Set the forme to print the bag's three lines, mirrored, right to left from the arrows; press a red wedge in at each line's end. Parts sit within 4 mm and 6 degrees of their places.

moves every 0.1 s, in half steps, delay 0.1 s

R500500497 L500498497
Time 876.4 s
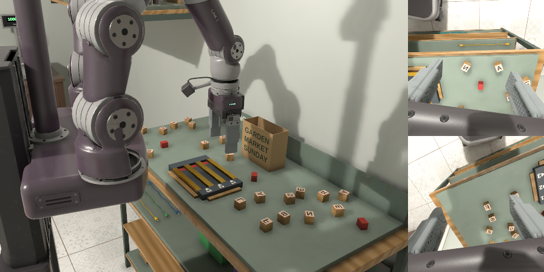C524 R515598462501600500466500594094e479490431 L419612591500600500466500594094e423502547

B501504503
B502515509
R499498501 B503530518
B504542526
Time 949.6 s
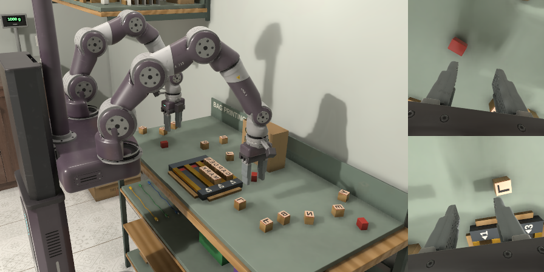C524 R545656516500600500415500447052e500546507 L468656629498600503566500575052e435544602

L444498613497488497500
L449498598499490499500
L457498581500494500500
L468498561501496499500
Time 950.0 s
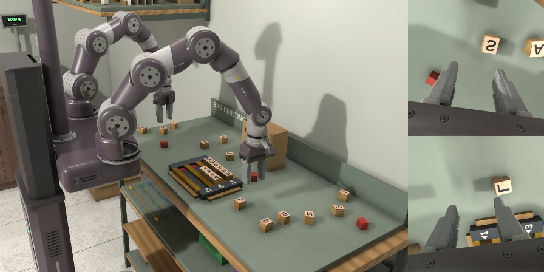C524 R545656516500600500415500447052e500546507 L457656651500600499560501580052e428547615

L479498541
L489498523
hold
hold
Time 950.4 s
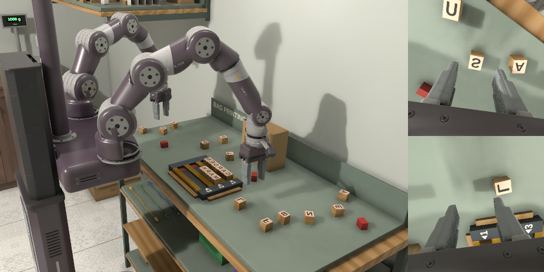C524 R545656516500600500415500447052e500546507 L454656659500600500560500580052e425549620

hold
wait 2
L499498496
hold
hold
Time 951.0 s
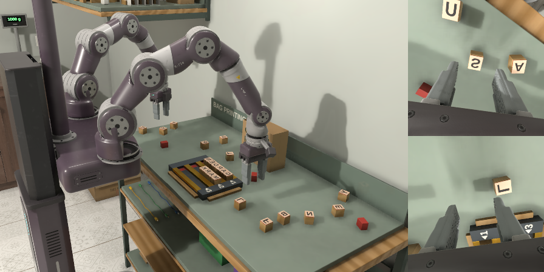C524 R545656516500600500415500447052e500546507 L454656659500600500559500580052e425548620

hold
B500496500
B501486500
L500498497 B501471499
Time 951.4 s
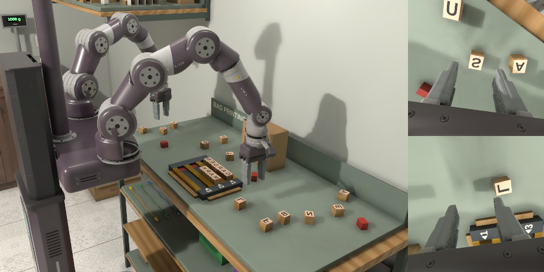C524 R545656516501600500415500447052e501546506 L454656658500600500559500580052e426548620

B502457498
B503447498
B503442498
B503442498
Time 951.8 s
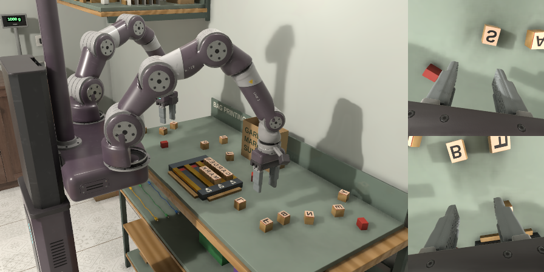C524 R555656501501600500415500447052e510546492 L464656644500600500560500580052e436548606

B502446498
B502454499
B502466499
B501481499
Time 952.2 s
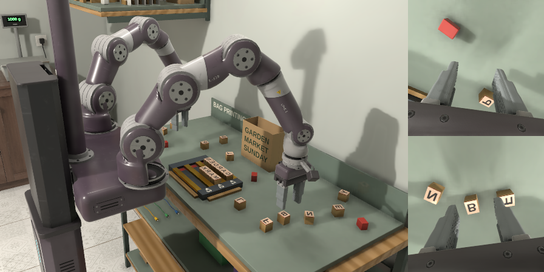C524 R568656481500600500415500448052e523546473 L479656624500600500560500580052e449548587

hold
hold
hold
hold
